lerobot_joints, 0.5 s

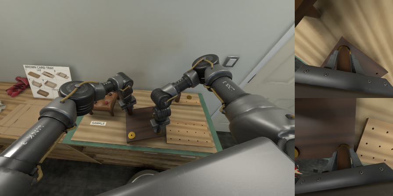R joints 85 22 -119 120 -65 -19 0, 382 -171 105, 0 -1 -100, 9 -100 1, 37. L joints 81 -12 -112 44 -69 7 -13, 580 -12 105, 0 0 -100, 30 -96 0, 37. Torso joints 900. Base. Head -16 49. Camera 123 -21 744, 64 -18 -75, -27 -96 0
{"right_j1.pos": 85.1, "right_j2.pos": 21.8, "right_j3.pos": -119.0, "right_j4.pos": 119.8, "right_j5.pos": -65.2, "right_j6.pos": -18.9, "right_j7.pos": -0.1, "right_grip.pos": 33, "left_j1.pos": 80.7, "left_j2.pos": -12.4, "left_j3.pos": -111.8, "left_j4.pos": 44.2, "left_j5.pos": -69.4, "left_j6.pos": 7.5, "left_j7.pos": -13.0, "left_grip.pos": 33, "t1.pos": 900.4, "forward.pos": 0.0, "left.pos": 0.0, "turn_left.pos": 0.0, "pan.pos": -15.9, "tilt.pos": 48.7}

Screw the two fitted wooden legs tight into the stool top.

{"right_j1.pos": 82.9, "right_j2.pos": 23.0, "right_j3.pos": -116.6, "right_j4.pos": 119.2, "right_j5.pos": -66.8, "right_j6.pos": -19.7, "right_j7.pos": 45.4, "right_grip.pos": 26, "left_j1.pos": 84.1, "left_j2.pos": -13.8, "left_j3.pos": -124.2, "left_j4.pos": 48.1, "left_j5.pos": -60.8, "left_j6.pos": 16.6, "left_j7.pos": -51.8, "left_grip.pos": 26, "t1.pos": 900.8, "forward.pos": 0.1, "left.pos": 0.0, "turn_left.pos": 0.0, "pan.pos": -15.8, "tilt.pos": 48.7}
